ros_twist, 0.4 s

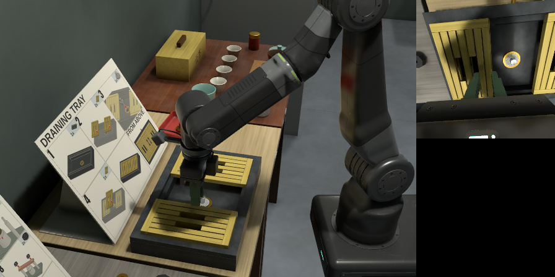R 477 40 101, 0 0 -100, -23 -97 0, 22. Camera 460 941 864, -1 -83 -56, -100 1 0

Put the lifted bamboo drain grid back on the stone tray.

twist: {linear: {x: 0.013, y: 0.083, z: 0.001}, angular: {x: 0.00, y: 0.00, z: 0.00}}
gripper: {position: 0.022}
